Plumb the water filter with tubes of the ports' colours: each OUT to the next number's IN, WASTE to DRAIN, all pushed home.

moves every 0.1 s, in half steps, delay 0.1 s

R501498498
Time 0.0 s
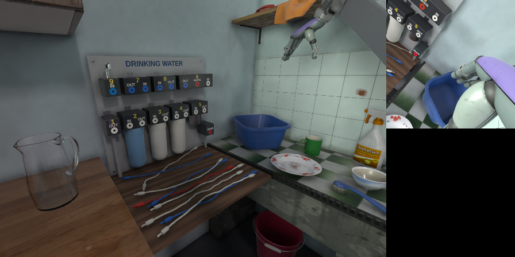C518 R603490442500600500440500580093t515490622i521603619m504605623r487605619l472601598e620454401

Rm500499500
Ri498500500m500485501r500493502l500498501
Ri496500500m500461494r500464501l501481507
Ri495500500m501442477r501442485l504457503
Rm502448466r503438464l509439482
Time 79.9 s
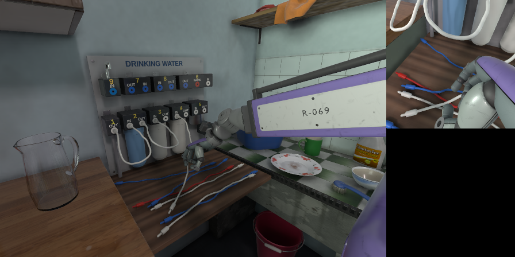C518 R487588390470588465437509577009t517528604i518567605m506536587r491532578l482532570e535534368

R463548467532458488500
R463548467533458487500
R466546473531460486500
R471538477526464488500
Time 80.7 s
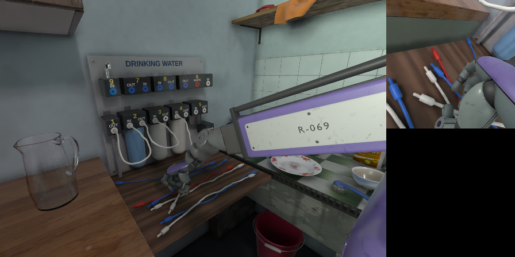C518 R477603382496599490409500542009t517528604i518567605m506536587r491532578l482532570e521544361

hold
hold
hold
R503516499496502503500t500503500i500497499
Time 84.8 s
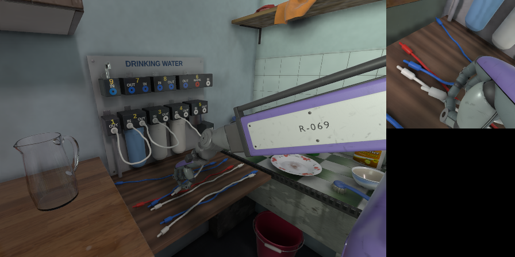C518 R482603389487597480432507573000t518538604i520553603m507532570r492528565l483531557e524543362

R500498500r500501498l501500500
hold
R503496504498502499500
R512484512495508497500
R521470525487516494500
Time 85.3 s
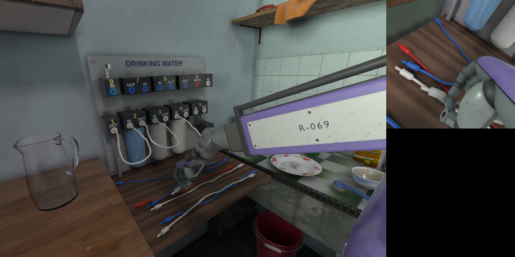C518 R483601390488597478434508575000t518538604i520553603m507533570r492529564l483531556e524542363

R530454540482526491500
R534442554480536491500
R531432561480542491500t502515490i503487489
R520428565483546490500t502517488i503485487
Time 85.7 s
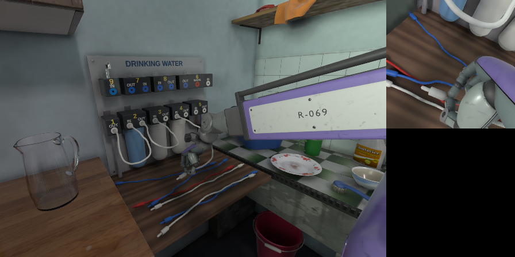C518 R489590399487594468454523586000t518539604i520553603m507533570r492529564l483531556e525531373

R511428567487550490500t503519486i504483485
R502430565492552489500t503521484i505482483
R493432563498552490500t503523482i505480481
R486434562504552491500t504524481i506480480
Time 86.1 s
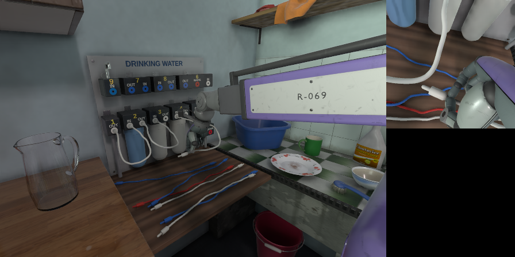C518 R490576413481593468490531594000t518539604i520552603m507533570r492529564l483531556e519518382

R480438557510552494500
R477442553513554495500
R473446549517554497500
R472452546521552499500
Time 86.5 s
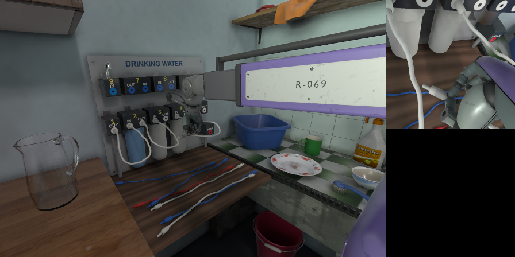C518 R485564425475596484527523593000t518539604i520552603m507533570r492529564l483531556e508509386

R471458539527550499500
R470464535529550500500
R471470528532548502500
R475476526533546505500
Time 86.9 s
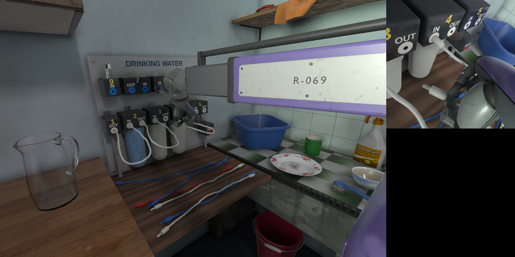C518 R478556434475596512559506581000t518539604i520553603m507533570r492529564l483531556e494507385

R479484521533542505500
R483492517530536503500
R482498516522526504500
R485500517514516502500t503521485i505482484r500500498
